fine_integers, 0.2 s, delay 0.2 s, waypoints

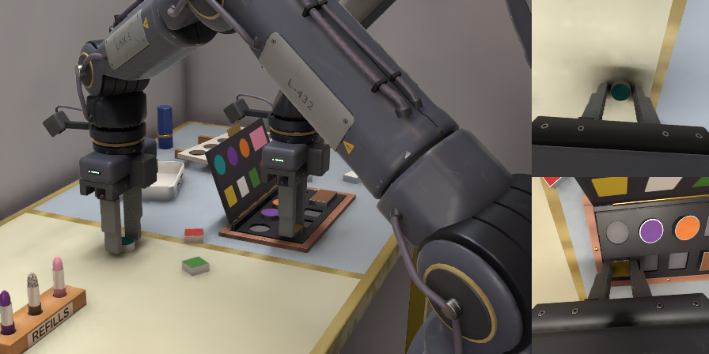R 417 -99 823, 0 0 -100, 14 -99 0, 24. L 585 48 818, 0 0 -100, 14 -99 0, 37. Camera -68 796 1259, 48 -81 -34, -86 -51 2
41678,-9908,82324,31326,2225,19,2436,58505,4822,81805,-31318,-2234,44,3654

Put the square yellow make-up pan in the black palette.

41664,-9895,82110,31325,2225,10,2081,58484,4827,81685,-31283,-2179,-21,3654
